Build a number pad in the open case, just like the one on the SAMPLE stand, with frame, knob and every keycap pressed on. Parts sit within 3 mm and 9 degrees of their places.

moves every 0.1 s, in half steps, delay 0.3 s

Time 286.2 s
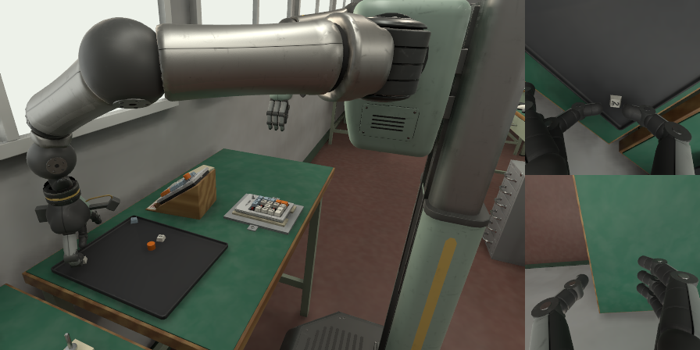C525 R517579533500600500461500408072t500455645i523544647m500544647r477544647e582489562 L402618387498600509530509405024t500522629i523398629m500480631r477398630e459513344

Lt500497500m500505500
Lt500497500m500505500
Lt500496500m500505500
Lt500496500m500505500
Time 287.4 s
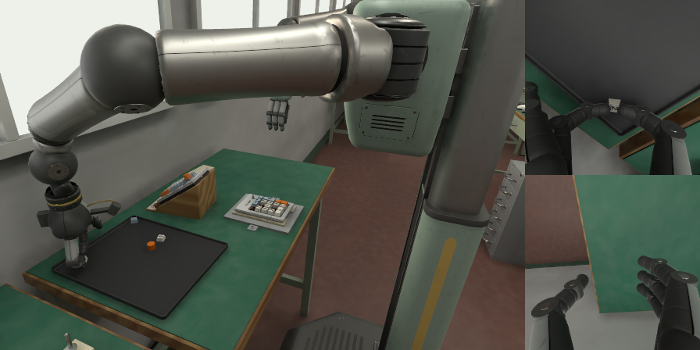C525 R517579533500600500461500408072t500455645i523544647m500544647r477544647e582489562 L402620387498600509530509405009t500516629i523401632m500490631r477402634e459514344

L595454511500554500500i500507504r500503502e519458453
L613460518500564500500i500505504r500505503
L619470524500566500500i500506504
L621482528499566498500i500506504
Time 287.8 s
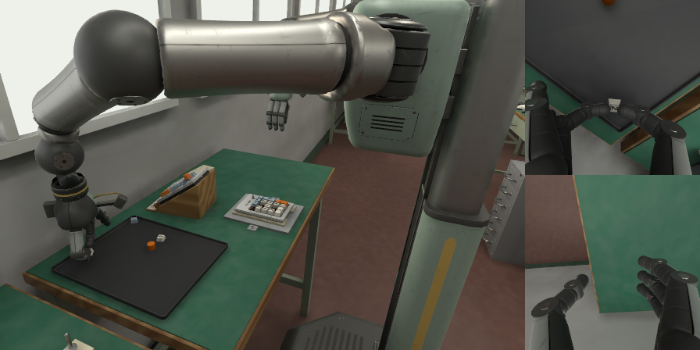C525 R517579533500600500461500408072t500455645i523544647m500544647r477544647e582490562 L408614388498600508520508402008t500516629i523408638m500490631r477410639e461510338

L617484534499564498500i500503501r500503501
L615488539499564498500e497484508
L614490542499566498500i500500499r500503501e491484522
L611492546499566498500i500503501r500504502e484488539
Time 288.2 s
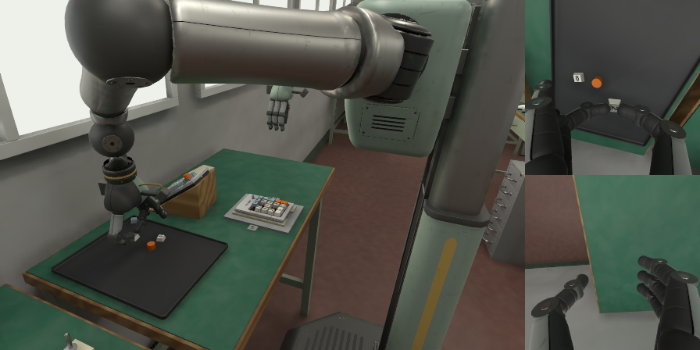C525 R517579533500600500461500408072t500455645i523544647m500544647r477544647e582490562 L434607393502600508471508405008t500516629i523415642m500490631r477414642e466504329

L613494549499564498500i500505503r500505502e478490551
L612496556501564497500e474492566
L609498558501566497500e473496580
L606500562500566500500e472498603
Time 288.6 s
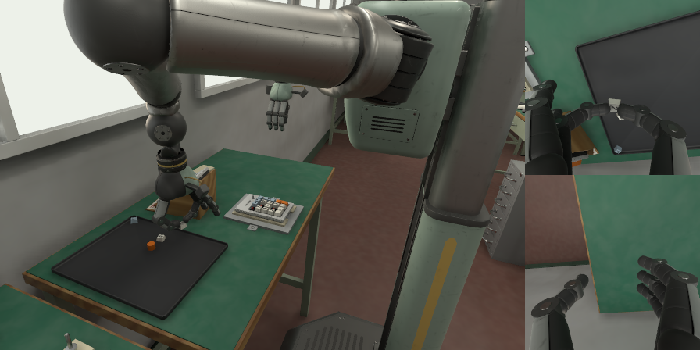C525 R517579533500600500461500408072t500455645i523544647m500544647r477544647e582490562 L458605402505600506429508430008t500516629i523417643m500490631r477418643e464501333

L606502566500566500500e476496623
L603506570499564498500
L595508571499562498500i500499499
L590512570500560500500
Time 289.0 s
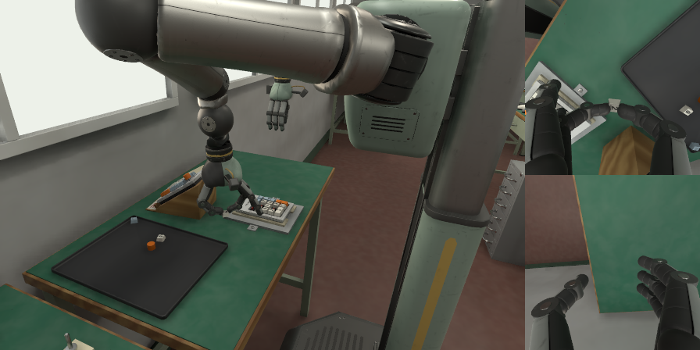C525 R517579533500600500461500408072t500455645i523544647m500544647r477544647e582490562 L479605413508600503406508466008t500516629i523421645m500490631r477422645e458499351

L576514563502552499500
L552516543502538499500i500501500
L530514525502524499500
L513508509502512499500
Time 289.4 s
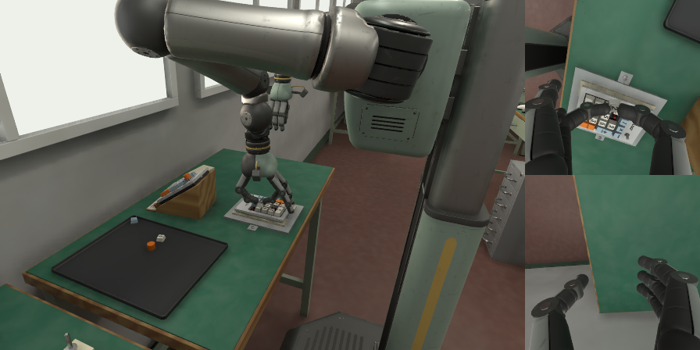C525 R517579534500600500461500408072t500455645i523544647m500544647r477544647e582490562 L503607431508600498402508519008t500516629i523421645m500490631r477422645e457501382

L503502501
hold
hold
hold
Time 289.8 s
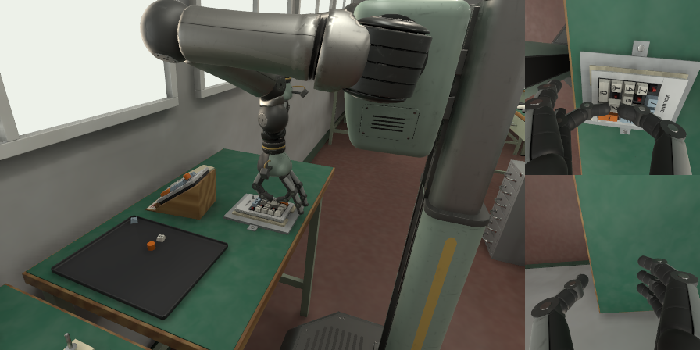C525 R517579534500600500461500408072t500455645i523544647m500544647r477544647e582490562 L511610438508600497408509538008t500516629i523422645m500490631r477422645e460504394

hold
L501500497
L500500496
hold
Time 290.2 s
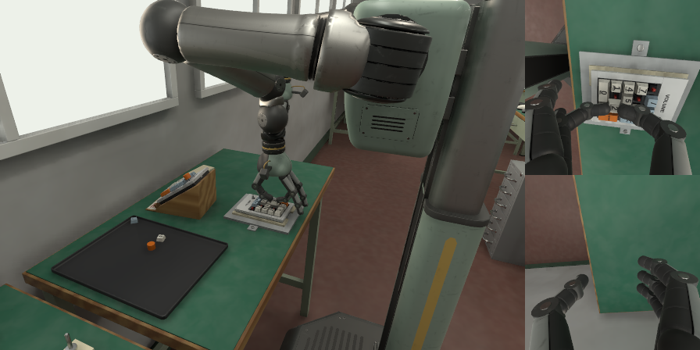C525 R517579534500600500461500408072t500455645i523544647m500544647r477544647e582490562 L511610438508600497408509538008t500516629i523422645m500490631r477422645e460504394

hold
hold
L498504496
L497510495
L500512496e502504504
